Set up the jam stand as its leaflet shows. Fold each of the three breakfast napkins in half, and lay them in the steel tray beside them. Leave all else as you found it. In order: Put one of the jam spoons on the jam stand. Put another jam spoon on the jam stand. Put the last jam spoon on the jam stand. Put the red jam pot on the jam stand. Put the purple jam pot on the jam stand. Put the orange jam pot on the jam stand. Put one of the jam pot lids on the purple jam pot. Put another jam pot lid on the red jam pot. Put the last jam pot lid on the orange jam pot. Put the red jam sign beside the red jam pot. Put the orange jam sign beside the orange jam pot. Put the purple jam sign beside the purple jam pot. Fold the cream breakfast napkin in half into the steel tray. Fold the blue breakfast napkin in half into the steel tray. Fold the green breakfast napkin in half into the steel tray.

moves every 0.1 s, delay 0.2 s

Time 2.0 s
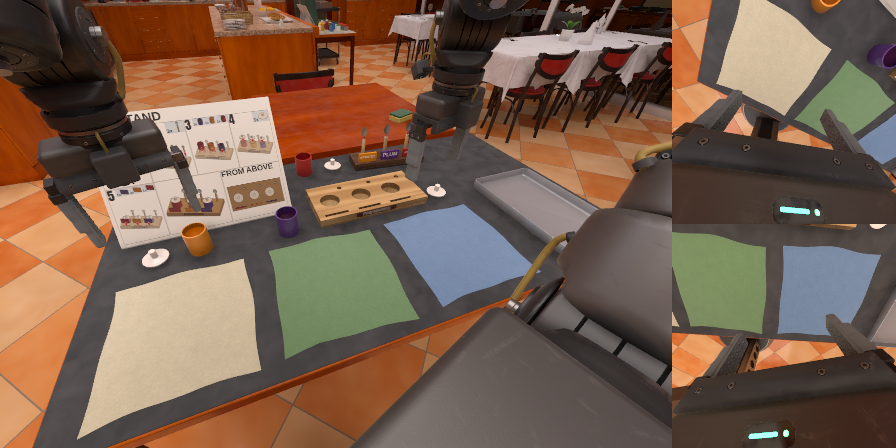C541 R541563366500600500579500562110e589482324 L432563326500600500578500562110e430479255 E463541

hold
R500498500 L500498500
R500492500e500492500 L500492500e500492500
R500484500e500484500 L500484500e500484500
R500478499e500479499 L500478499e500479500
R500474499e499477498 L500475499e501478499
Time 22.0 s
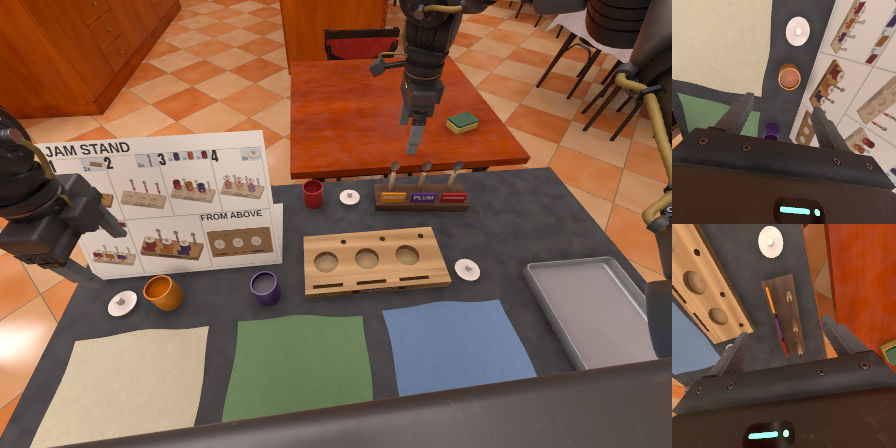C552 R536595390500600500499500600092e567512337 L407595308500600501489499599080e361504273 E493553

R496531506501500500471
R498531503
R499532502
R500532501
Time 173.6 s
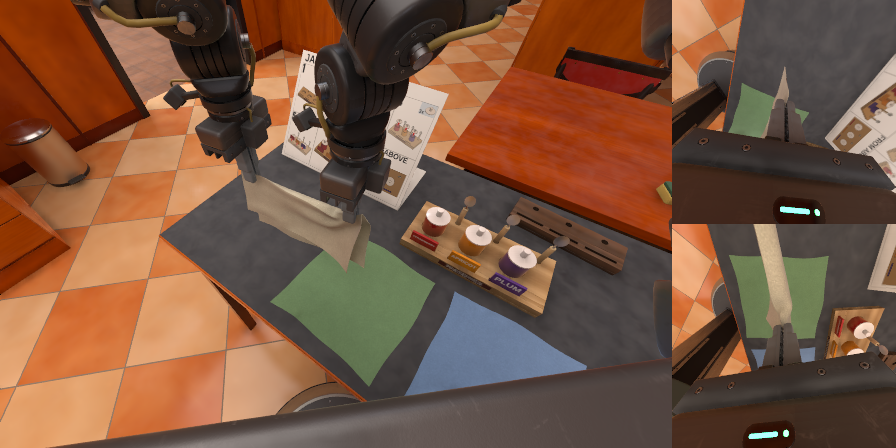C552 R503587325500600500541500591002e561500331 L458588347500600500542500591002e410501309 E493553

B500500459
R501500500 B500500453
L501499500 B500500448
B500500443
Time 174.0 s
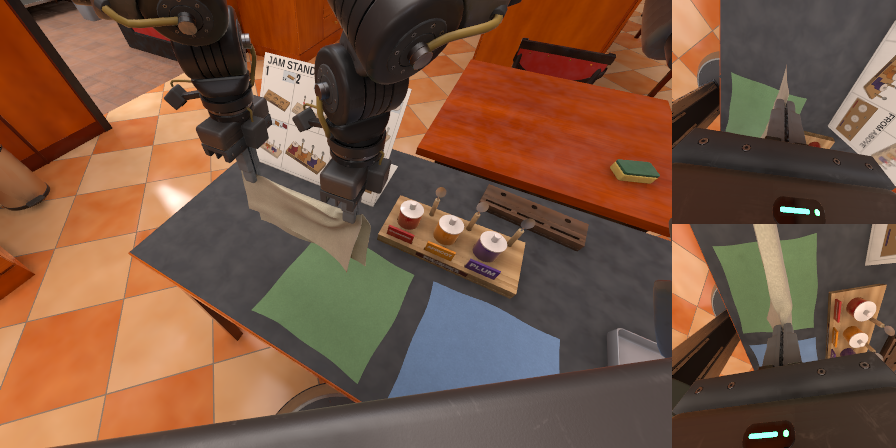C552 R503587325500600500541500591002e562500331 L459588347500600500542500591002e411502310 E493553

R501500499 L501500500 B500500439
L501500500 B500500435
B499500431
B499500428
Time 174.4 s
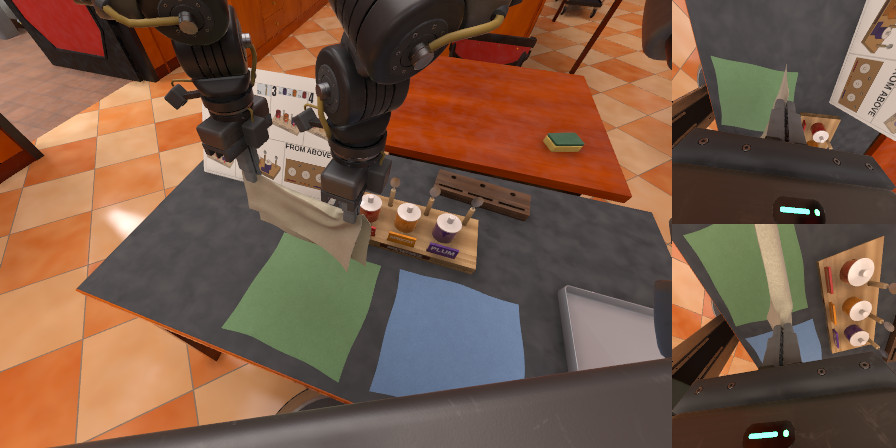C552 R503587325500600500541500591002e560500332 L459588347500600500542500591002e409502308 E493553

R501499499500501500500 B500500425
B500500422
B500500420
R500500500 B500500418
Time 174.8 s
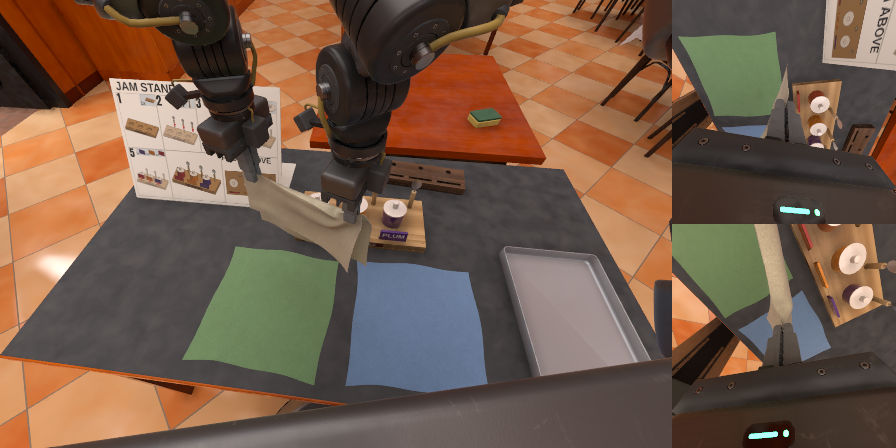C552 R503587325500600500542500591002e559500333 L459587348500600500542500591002e409502308 E493553

B500500418
B500500416
B500500416
B500500417
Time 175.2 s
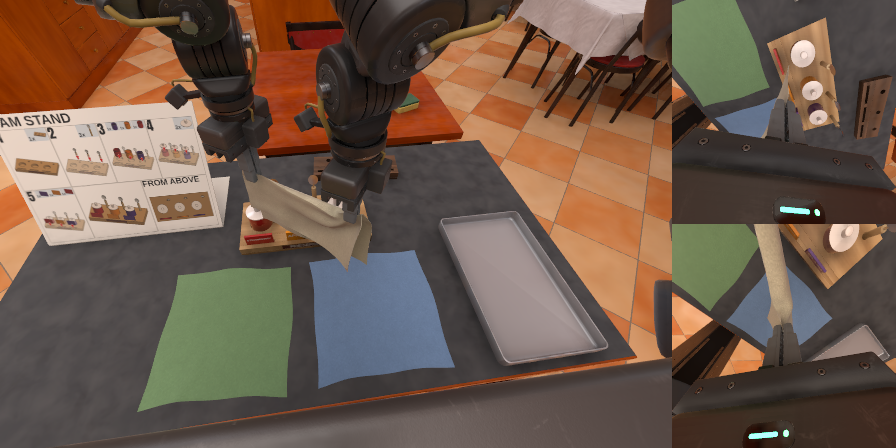C552 R503587325500600500542500591002e559500333 L459588347500600500542500591002e409502307 E493553

B500500416
B499500418
B499500419
B500500421
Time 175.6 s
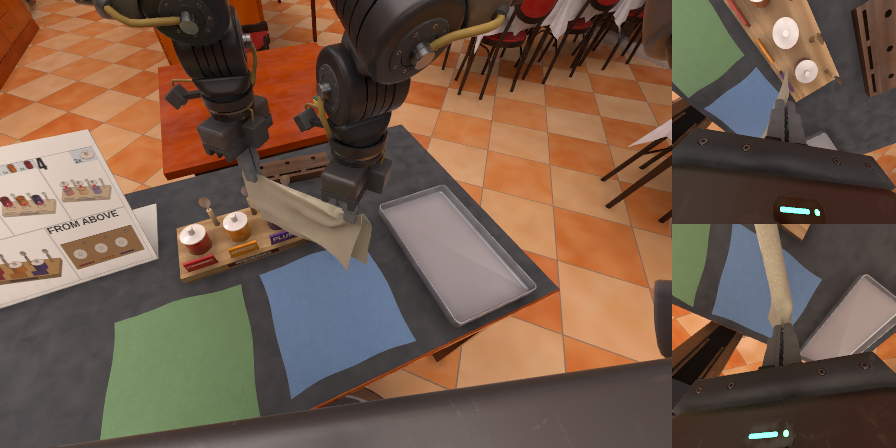C552 R503587325500600500542500591002e562500330 L459588347500600499542501591002e412502310 E493553

B500500424
B500500427
B500500431
B500500434
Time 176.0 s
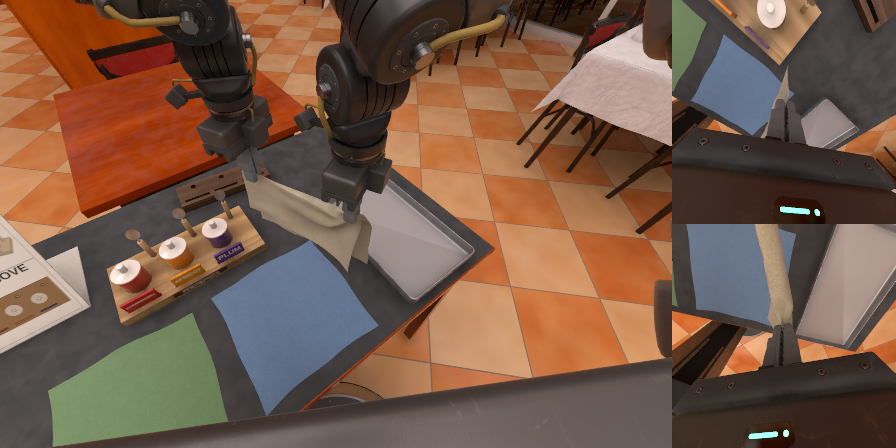C552 R503587325500600500542500591002e559500332 L459588347500600500542501591002e409501308 E493553

B500500438
B500500443
B500500448
B500500453
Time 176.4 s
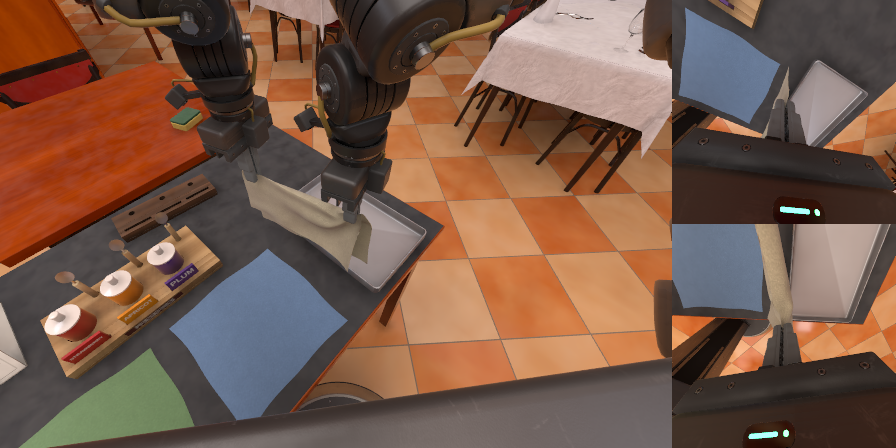C552 R503587325500600500542500591002e560500332 L459587347500600500542500591002e409502308 E493553

B500500459
B500500464
R499500500 L499500499 B500500469
B500500475
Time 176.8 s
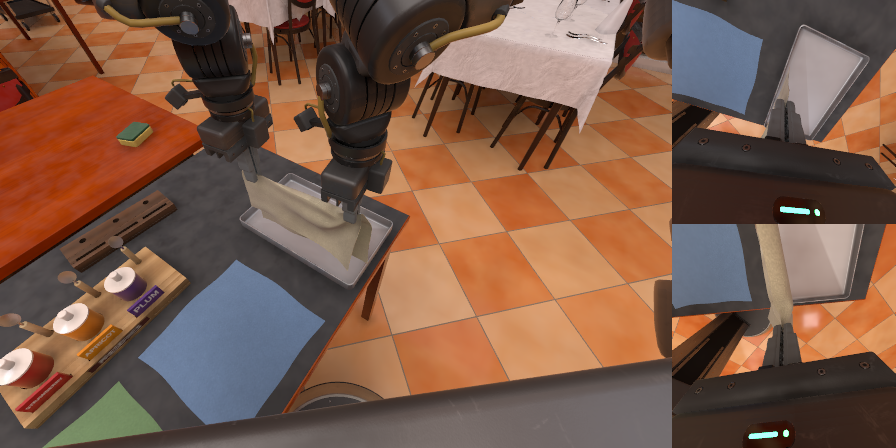C552 R503587325500600500542500591002e561500332 L459587347500600500542500591002e410502309 E493553

L499500500 B500500482
B500500487
R499500499500499500500
L499500499
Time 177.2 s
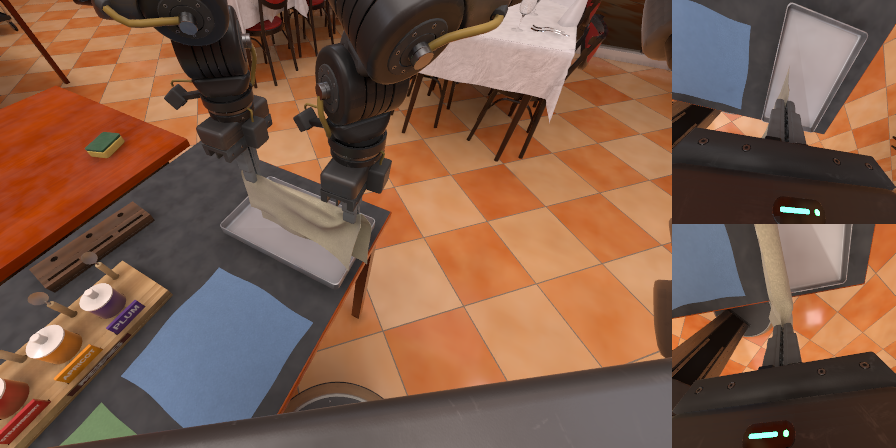C552 R503587325500600500542500591002e562500331 L459588347500600500542500591002e411502310 E493553

hold
R499499500
hold
hold
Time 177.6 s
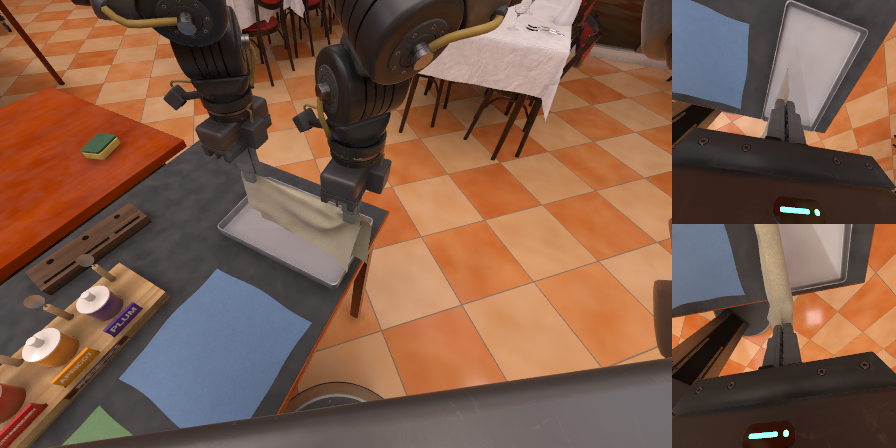C552 R503587325500600500541500591002e562500331 L458588347500600500542500591002e411502310 E493553

hold
hold
hold
hold
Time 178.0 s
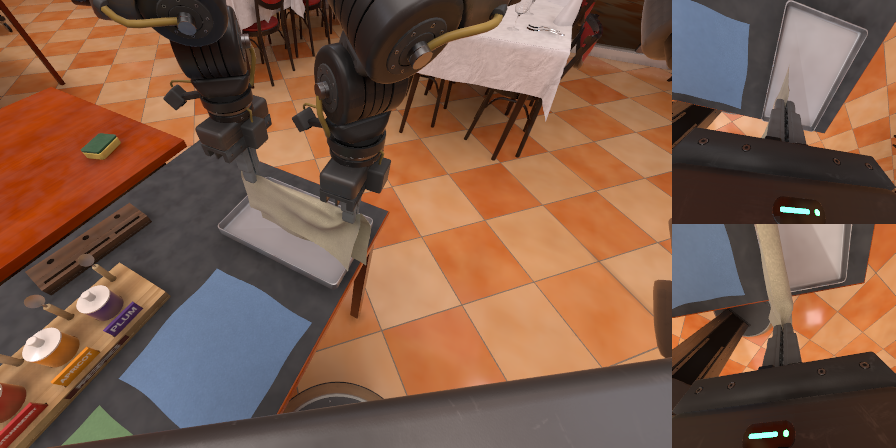C552 R503587325500600500541500591002e562500331 L458588347500600500542500591002e411502310 E493553

hold
hold
hold
hold
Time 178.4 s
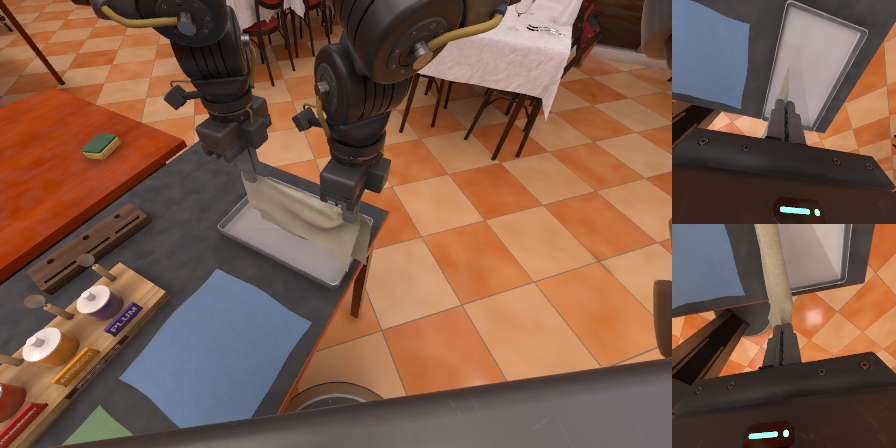C552 R503587325500600500541500591002e562500331 L458588347500600500542500591002e411502310 E493553

R500501505 L500501505
R500503510501500499500 L500503510501500499500
R500505517503500499500e494496498 L500505517503500499500
R500506522503500498500e492492495 L499506522504500499500
R499506525504500498500e492496497 L500506525503500498500
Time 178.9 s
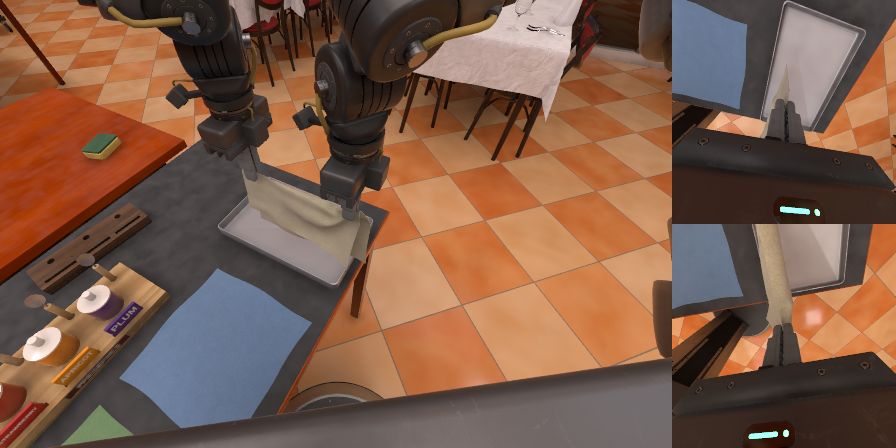C552 R503588327500600501541499591002e562501331 L458588349500600500542500591002e411502311 E493553

R499506527504500498500e492502501 L500507527504500498500
R500506528504500498500e492504503 L500507528504500498500
R500507528504500498500e492505503 L500507528504500498500
R500507528504501499500e492506503 L500507528504500498500
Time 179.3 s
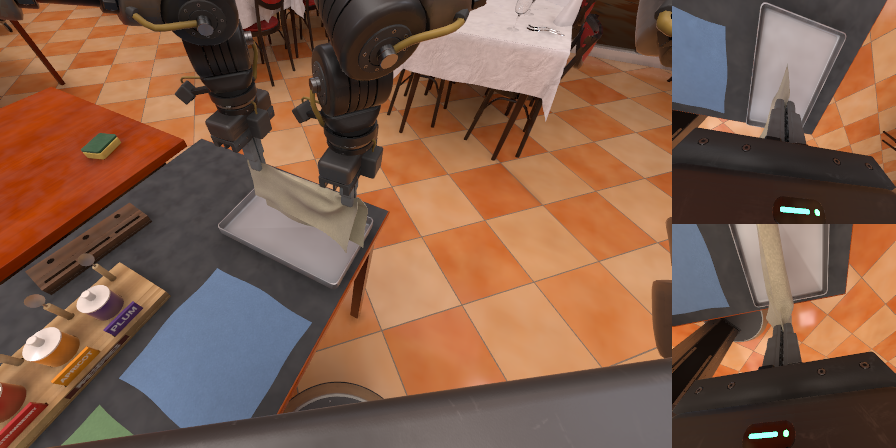C552 R502591338503600506540493591002e558499330 L458591360503600505542494591002e414506313 E493553

R500507527504501498500 L500507527504500498500
R500507527504500498500 L500507528504500498500
R499507527505500498500 L499507528505500498500
R499508527505500498500 L500508527505500498500
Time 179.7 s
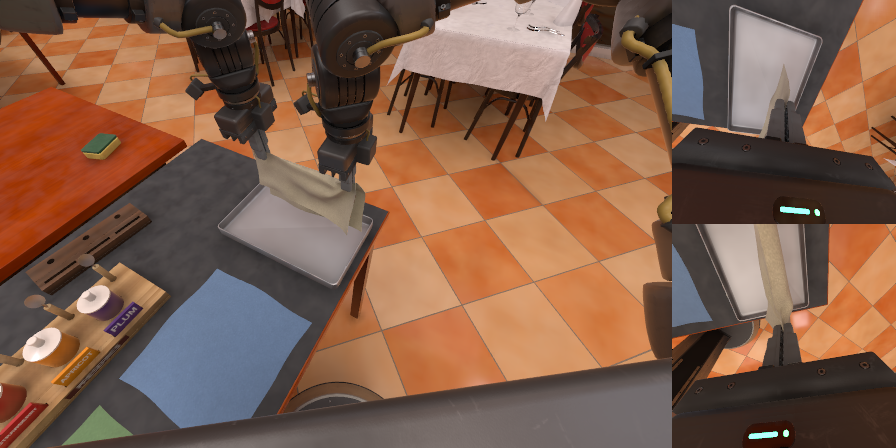C552 R502594352506599512541487590002e553503332 L458595374506599511541488590002e418512317 E493553

R499510524504500498500 L500510524504500498500
R500513520503500499500 L500513519503500498500
R500517514 L500517514502500499500
R500521507501500500500 L500521508
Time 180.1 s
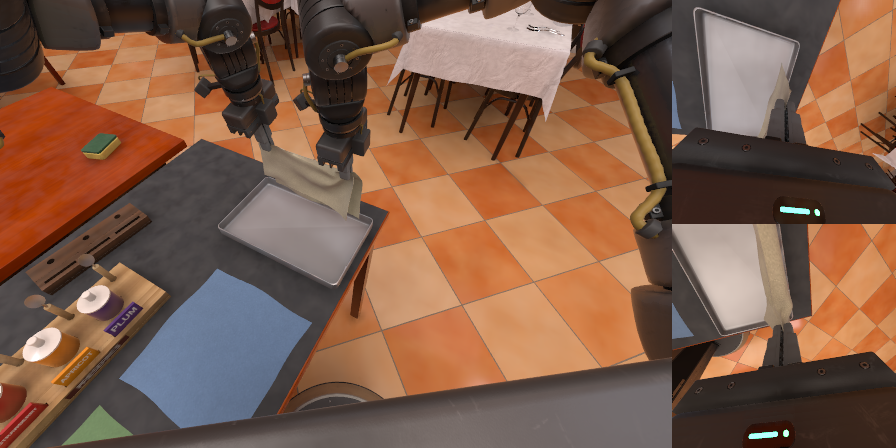C552 R502598362509598517540481589002e550506333 L458598384509598516541482589002e421516319 E493553

R500522503 L500522503501500500500
R500519500 L500519500
R500515499 L500515499
R498513496 L498513496
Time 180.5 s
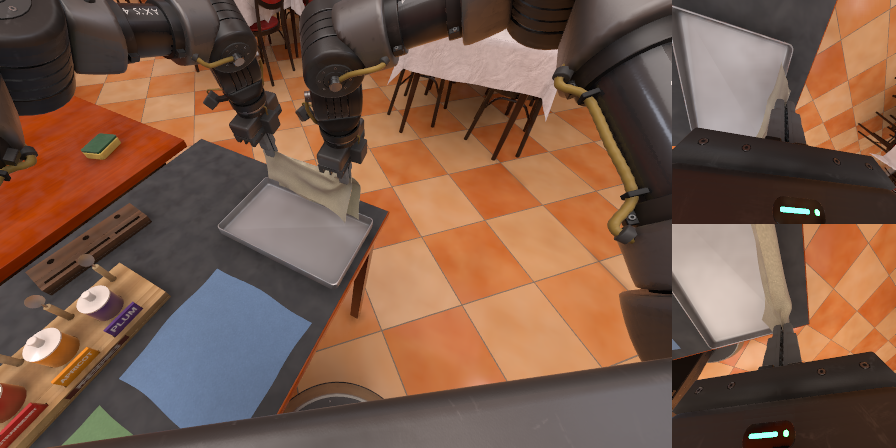C552 R501606366509598518540479589002e548512336 L458607388509598518541480589002e422523321 E493553

R497512493 L497512494
R496512492 L496512492
R495511492 L495512491
R495511491 L495511491
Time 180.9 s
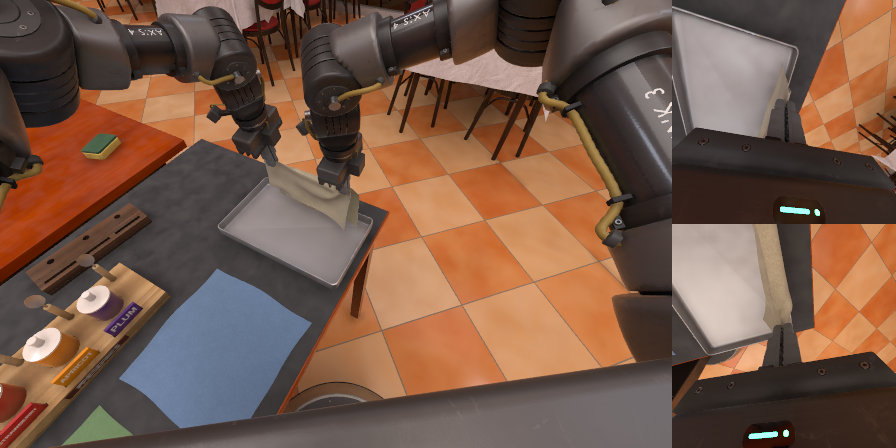C552 R501613365509598518540479589002e547517337 L457613387509598518541479589002e420526322 E493553

R495511490501500499500 L496511491
R495511490 L495510491501500499500
R495510491502500499500 L495509490502500499500
R494510490 L494510489502500499500
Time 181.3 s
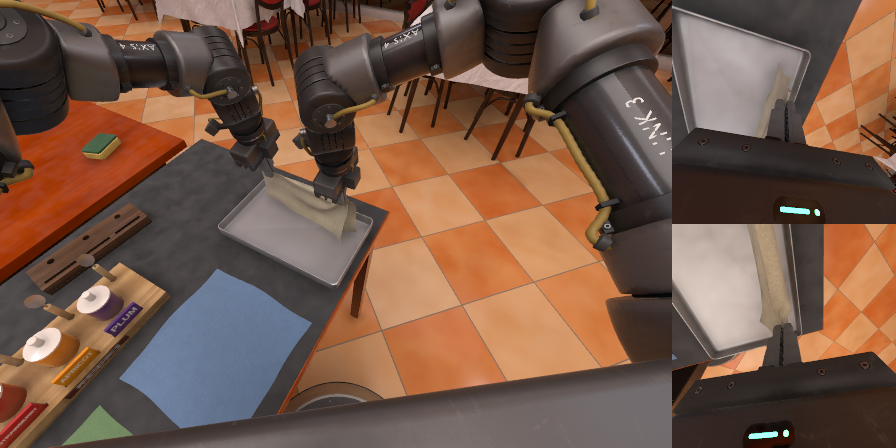C552 R498619360510598519540478589002e543521338 L455619383510598518541479589002e413528322 E493553

R495510489502500499500 L494510489502500499500
R495509490502500499500 L494509490
R495509490502500499500 L495509490501500499500
R495510489 L495510490502500499500
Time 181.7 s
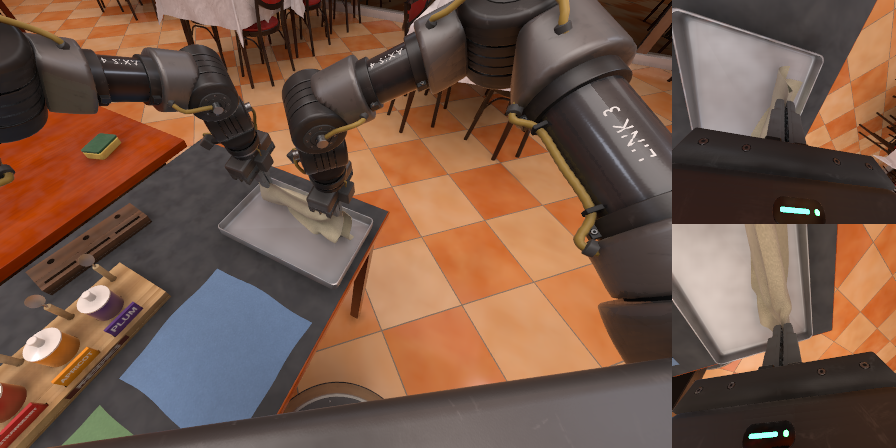C552 R496623356511597522540476589002e540523338 L452623379511597521540476588002e408530321 E493553

R495510490502500499500 L495510490502500499500
R494510490502500499500 L495510490502500499500
R494510490502500499500 L494510490502500499500
R495510490502500499500 L494510490502500499500
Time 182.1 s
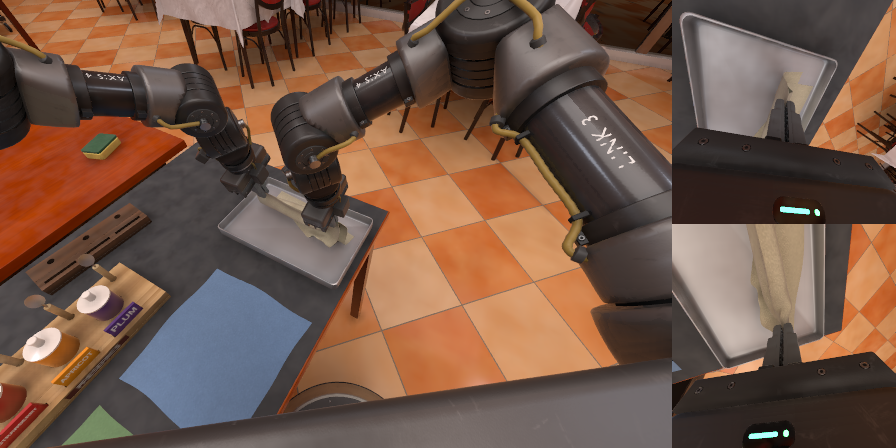C552 R494627352512596524539473588002e536526338 L450627374512596524540473588002e402532319 E493553

R495510490502500499500 L495510490502500499500
R495510490502500499500 L495510490502500499500
R495511490502500499500 L495510490502500499500
R495511491502500499500 L495511491502500498500
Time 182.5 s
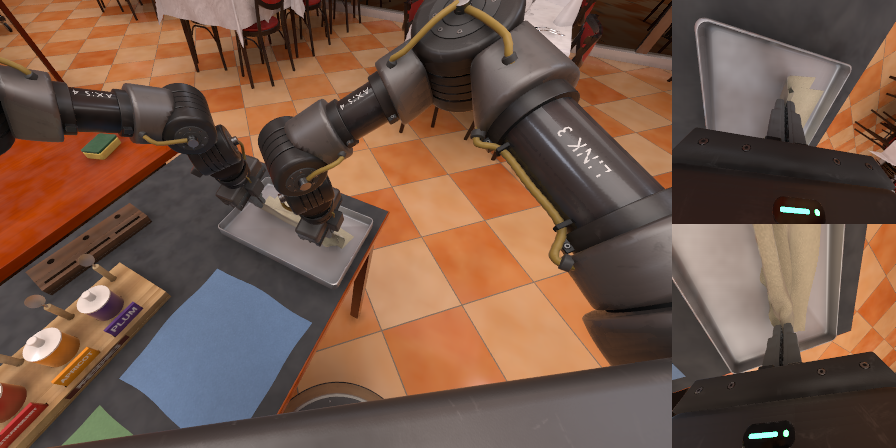C552 R492631348513595527539470587002e531529337 L448632370514595527540470587002e397534318 E493553

R495510490502500499500e485506495 L495511491
R495510490502500499500 L494510490501500499500
R495510490502500499500 L495509490502500499500
R495510490 L495510490502500499500
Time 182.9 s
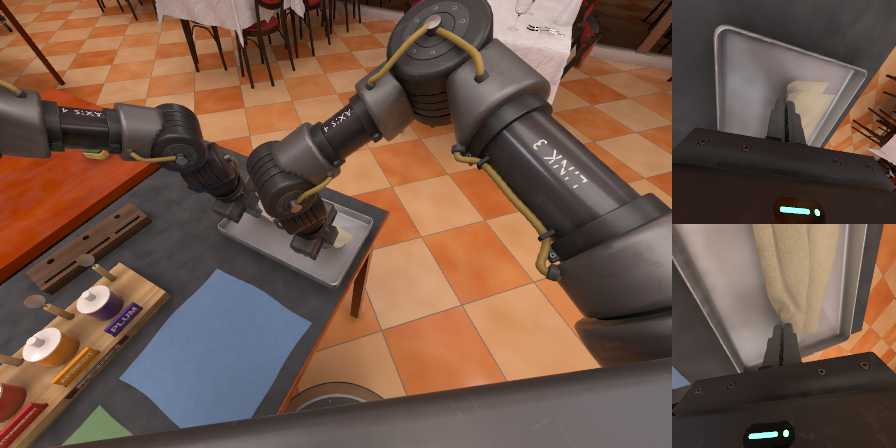C552 R490636343515594530539466586002e525533335 L446637366515594529539467586002e392538316 E493553

R495509490502500499500 L495510490502500499500
R496508492 L495508492
R497506493501500499500 L496506493501500499500
R498503496
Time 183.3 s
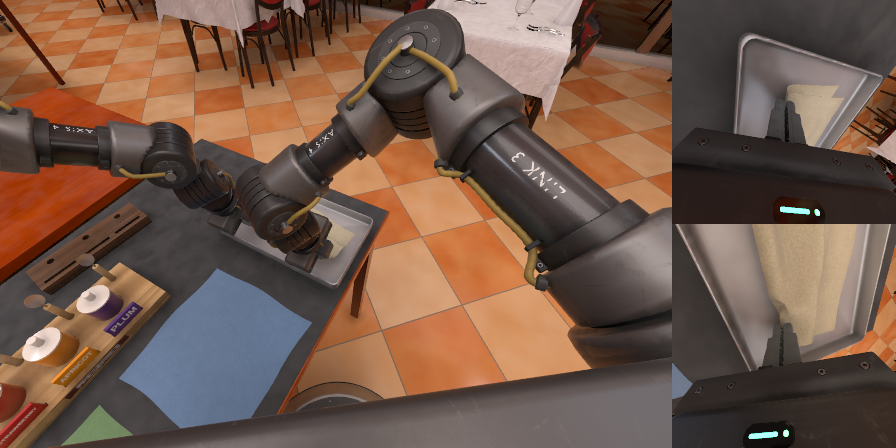C552 R487640339516593533538464585002e519537333 L444641361517593532538464585002e387541314 E493553

L500501499
hold
hold
R502496503 L501495502
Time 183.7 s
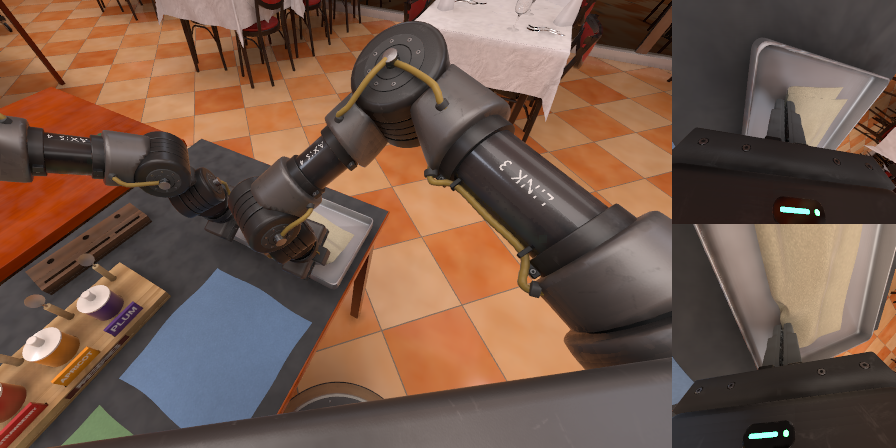C552 R487642337517593534538462585002e517538332 L443642359518593533538463585002e385542313 E493553

R504490505 L503490505
R506484508 L506484509
R507480511 L508479511
R508477513 L508476513
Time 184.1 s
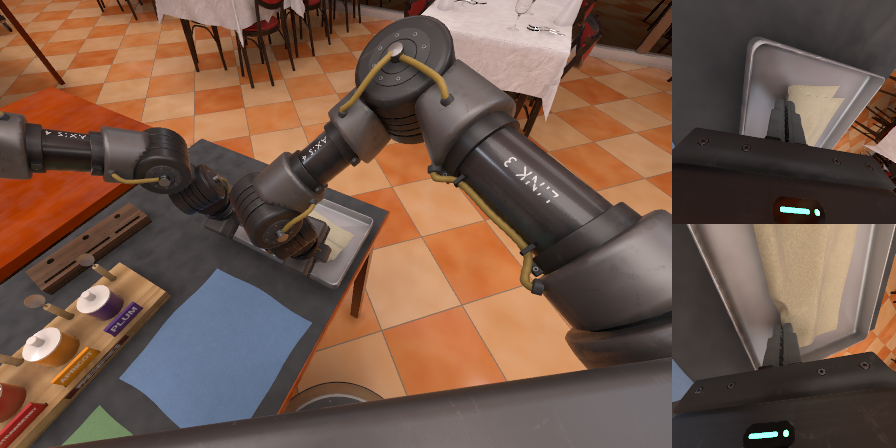C552 R487640338517593533538463585002e518537332 L443641360518593533538463585002e386541313 E493553

R508477513e512480501 L508477513
R508476513e513478500 L508476513
R508476513 L509476513
R508476513 L508476513
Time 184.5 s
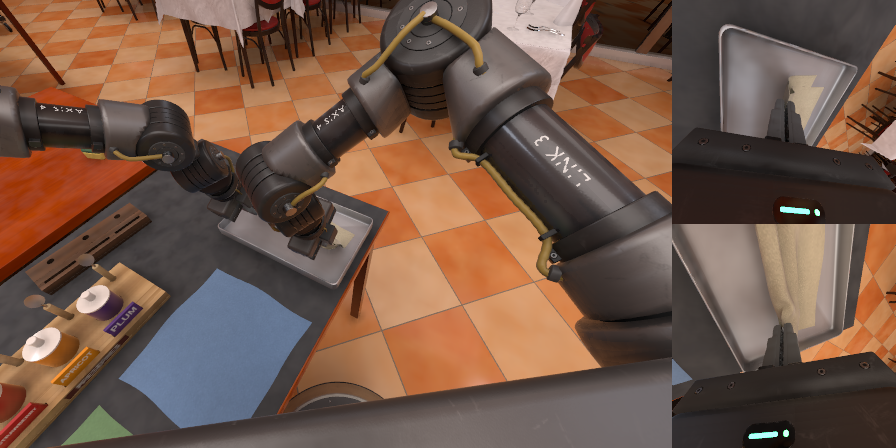C552 R490630344517593533538463585002e524529334 L446631366517593533538463585002e389535314 E493553

R508477513501500499500 L508476513501500500500
R508476514e508476495 L508476513502501500500
R508476514502500499500e505472491 L508477514502500499500
R508476514e507476492 L508476514502500499500
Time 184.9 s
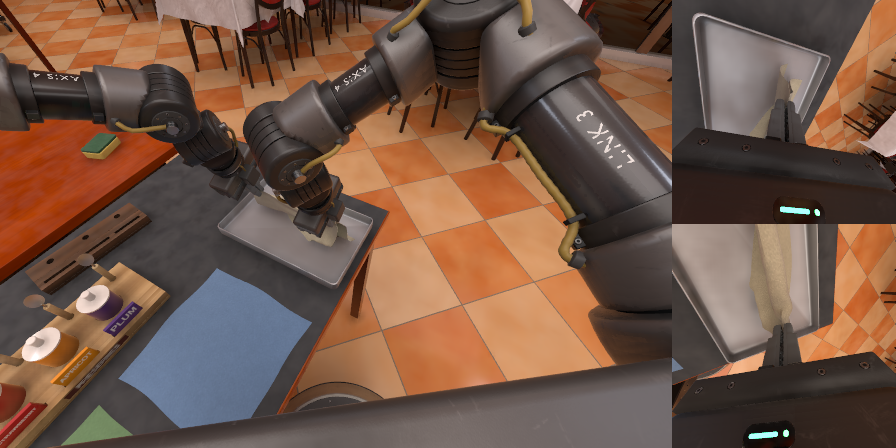C552 R494620350517592534537462585002e530520334 L450620372518593533538463585002e393529315 E493553

R507477513501500499500e509482495 L508477514
R508478515502500499500e509485496 L508477515502500499500
R509480516e510487497 L508480515
R509483517 L509484517501500499500
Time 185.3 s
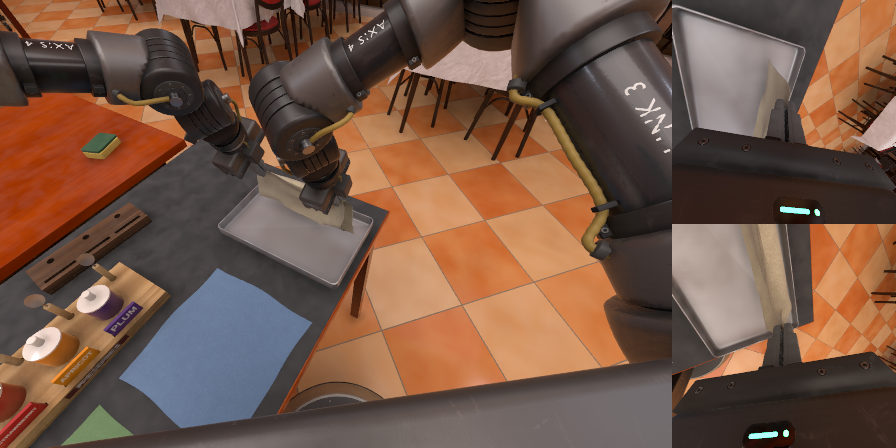C552 R497609356518592536537460584002e533510331 L453610378519592535538460583002e398523315 E493553

R510488519501501499500 L511488519
R512494522 L512494521501500500500
R513498523501500500500 L513498524
R513501524 L513501524
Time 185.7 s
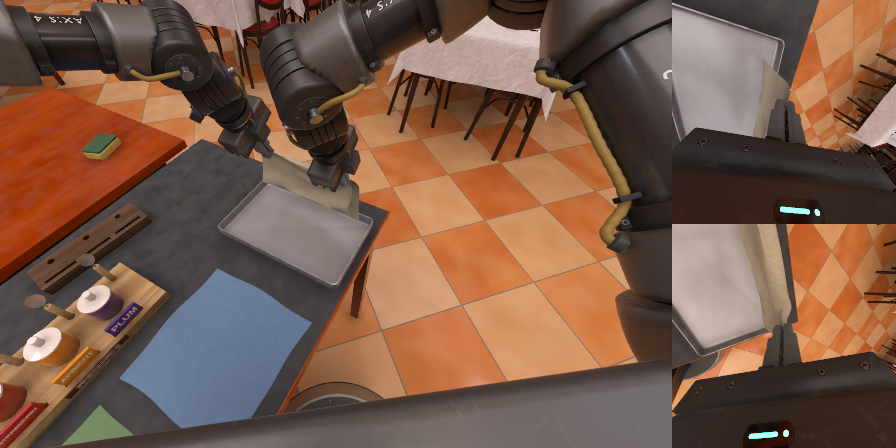C552 R501602364519591537537458583002e538506330 L457603386520591537538459583002e403521317 E493553

R513503523 L513503523
R510508519 L510508519
R507513514 L507513514
R503519508 L504519507
